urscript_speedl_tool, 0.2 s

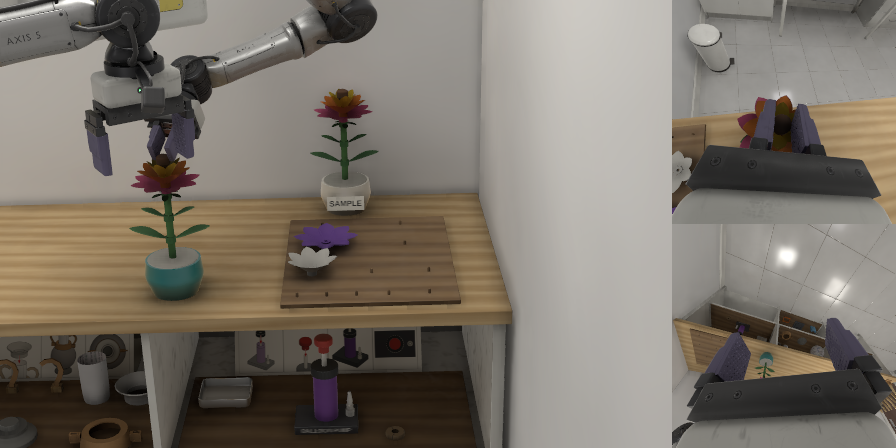R -247 434 1264, 0 100 0, -86 0 -52, 94. L -335 642 1891, -23 49 -84, -96 0 27, 23. Base. Camera 927, -1 39 92, 100 3 0

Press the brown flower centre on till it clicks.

speedl(in_tool([0.000, 0.000, 0.000, 0.00, 0.00, 0.00]), a=5) # right
rq_move(0) # right
speedl(in_tool([-0.015, 0.000, 0.007, 0.00, 0.00, 0.00]), a=5) # left
rq_move(255) # left
set_base([0.000, 0.000, 0.00])
